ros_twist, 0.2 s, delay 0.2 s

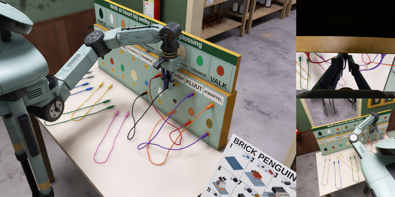R 701 -209 225, 2 0 -100, 2 -100 0, 11. Base. Camera -58 -990 922, 52 63 -58, 77 -64 0

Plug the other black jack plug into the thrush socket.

twist: {linear: {x: 0.028, y: 0.002, z: 0.003}, angular: {x: -0.02, y: -0.02, z: 0.00}}
gripper: {position: 0.000}
cmd_vel: {linear: {x: 0.000, y: 0.000}, angular: {z: 0.00}}
